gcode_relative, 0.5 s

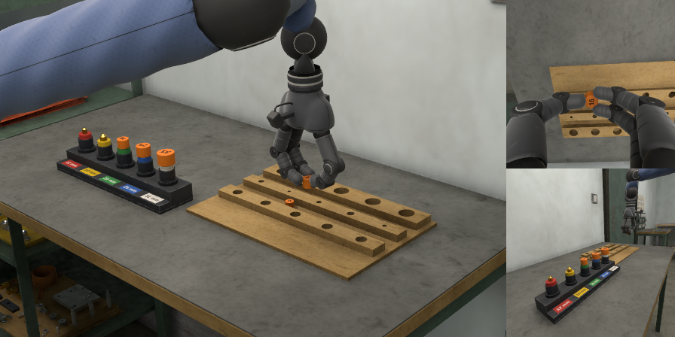R 693 -432 135, 1 -1 -100, 0 100 -1, 10, tips 0 -19 158, 15 13 160, -15 14 161. Camera -223 -1445 751, 57 72 -39, 78 -63 -4

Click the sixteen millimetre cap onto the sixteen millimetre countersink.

G91 G1 X-16.3 Y105.7 Z9.8 A0.1 B0.1 C-7.7 S0.0
